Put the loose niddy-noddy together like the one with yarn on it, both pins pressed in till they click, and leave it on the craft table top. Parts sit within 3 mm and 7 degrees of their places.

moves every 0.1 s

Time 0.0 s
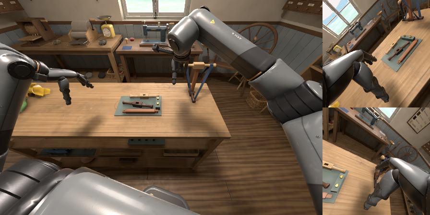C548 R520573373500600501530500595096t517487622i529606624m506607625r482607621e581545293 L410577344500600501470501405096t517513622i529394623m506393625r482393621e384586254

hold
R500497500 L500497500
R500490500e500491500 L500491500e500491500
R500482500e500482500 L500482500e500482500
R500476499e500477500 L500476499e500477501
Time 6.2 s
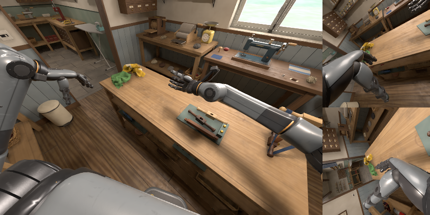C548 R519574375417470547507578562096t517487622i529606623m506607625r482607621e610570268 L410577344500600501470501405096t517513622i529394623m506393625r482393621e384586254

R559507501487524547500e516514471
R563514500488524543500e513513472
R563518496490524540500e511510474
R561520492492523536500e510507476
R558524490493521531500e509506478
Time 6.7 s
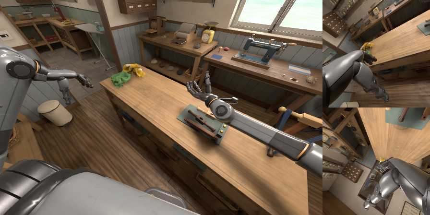C548 R554581375484442580466579551096t517487622i529606623m506607625r482607621e618575254 L410577344500600501470501405096t517513622i529394623m506393625r482393621e384586254

R551524488495519526500e507504481
R542521488496517521500e505503485
R533518489497514516500e504502488
R523513491498510511500e502502492
R514507494499506507500e501501495
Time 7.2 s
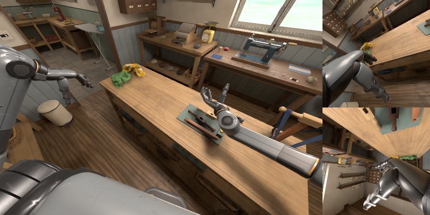C548 R577592369528450582454568557096t517487622i529606623m506607625r482607621e620576246 L410577344500600501470501405096t517513622i529394623m506393625r482393621e384586254

R506503497e501500498
R501501499500501501500
hold
hold
R500501500501501502500t500501501i500499501m500498500r500498500 L505503503501501500500
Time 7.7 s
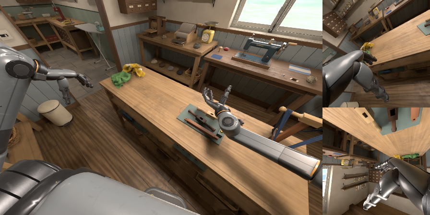C548 R579592368531451581453566558096t517487622i529606623m506607625r482607621e621576245 L410576344500600501470501405096t517513622i529394623m506393625r482393621e384586255

R500503500501503504500t500507502i499493501m500493500r501493500 L510506507501502499500
R500506501501505508500t500511502i499489501m500488500r501488500 L518510512502504499500
R499507502502507512500t500514501i499486501m500488500r501488500 L525515518503506498500
R499509502503508514500t500513500i499488500m500488500r501488500 L531519522504507498500
R500511501503509516500t500510500i499488500m500488500r501488500 L534520523504508498500
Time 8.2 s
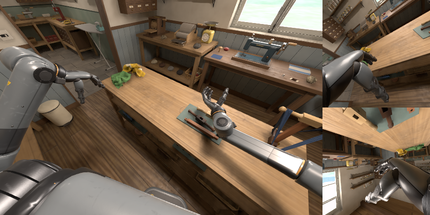C548 R579596369547455576449556565073t517502624i528590625m506593625r483592621e617583247 L421583352503600505462505408096t517513622i529394623m506393625r482393621e385587258

R500510501503510516500t500511500i499489500m500488500r501488500 L536520523505508497500
R499510501503510516500t500507500i499490500m500488500r501489500 L536521524505508497500
R499510501503510517500i500495500m500495500r500495500 L536522524505508497500
R500510501503510516500t500503500i500497500m500495500r500496500 L535521524505508497500
R499510502503510516500t500503500 L535521524505509497500
